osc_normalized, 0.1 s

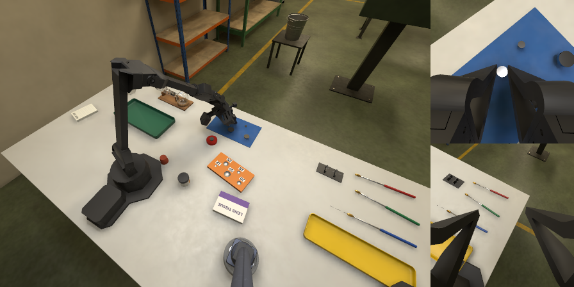R 302 -516 222, 69 25 -69, 45 -89 13, 66. L 500 244 23, 36 -42 -83, -74 -67 2, 15. Camera -94 35 661, 54 28 -79, 47 -89 0

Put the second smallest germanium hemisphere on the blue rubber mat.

[0.000, 0.000, 0.000, 0.000, 0.000, 0.000, -1.00, 0.002, 0.000, -0.008, 0.000, 0.000, 0.000, 0.57]
